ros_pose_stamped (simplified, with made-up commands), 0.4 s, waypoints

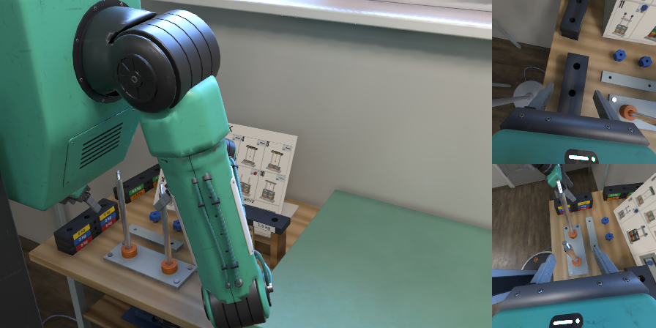R 405 30 240, 2 65 -76, 100 -1 1, 76. L 429 360 106, 49 0 -87, 0 -100 0, 80. Base. Camera -443 -647 920, 77 42 -48, 48 -88 -1
right_pose: {position: {x: 0.4047, y: 0.0303, z: 0.2395}, orientation: {x: -0.667, y: -0.659, z: -0.251, w: 0.240}}
right_gripper: {position: 0.0759}
left_pose: {position: {x: 0.4294, y: 0.3601, z: 0.1057}, orientation: {x: -0.967, y: 0.000, z: -0.256, w: 0.002}}
left_gripper: {position: 0.0800}
base: {forward: 0.0000, left: 0.0000, turn_left: 0.000}

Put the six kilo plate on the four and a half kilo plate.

right_pose: {position: {x: 0.4047, y: 0.0302, z: 0.2395}, orientation: {x: -0.667, y: -0.659, z: -0.251, w: 0.240}}
left_pose: {position: {x: 0.4280, y: 0.3600, z: 0.0573}, orientation: {x: -0.966, y: 0.007, z: -0.260, w: 0.001}}
left_gripper: {position: 0.0760}
